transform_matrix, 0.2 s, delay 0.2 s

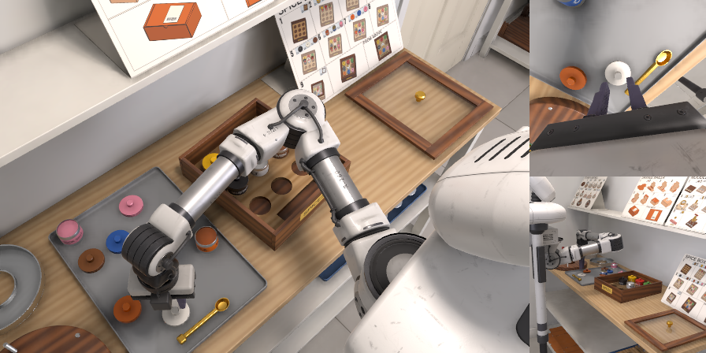R 561 230 71, -1 0 -100, -71 -71 0, 31. Base. Camera 205 351 967, 39 -42 -82, -73 -68 1
matrix: 0.708 -0.706 -0.006 0.561 -0.706 -0.708 0.003 0.230 -0.006 0.002 -1.000 0.071; gripper: 0.031
base: 0.000 0.000 0.000

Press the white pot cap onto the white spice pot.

matrix: 0.708 -0.706 -0.006 0.561 -0.706 -0.708 0.003 0.229 -0.006 0.002 -1.000 0.058
